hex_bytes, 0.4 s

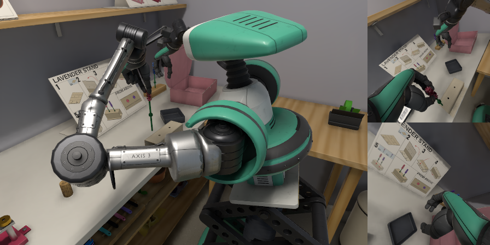R -91 325 1026, 8 100 5, -79 3 61, 35, tips 15 21 124, 24 72 125, 6 72 125, -10 40 66, -21 39 59. L -127 282 744, 22 97 11, 49 -2 -87, 8, tips 15 -33 124, 24 -57 125, 6 -55 125, -10 -42 60, -22 -40 55. Base. Camera 556, -1 49 87, 100 2 0

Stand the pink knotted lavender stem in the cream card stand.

6F598380D81278596FA1480080080080080080080080080080080080080080080093E6CA8FB7AD7FD933FFF800800800800800800800800800800800800800800800800800800
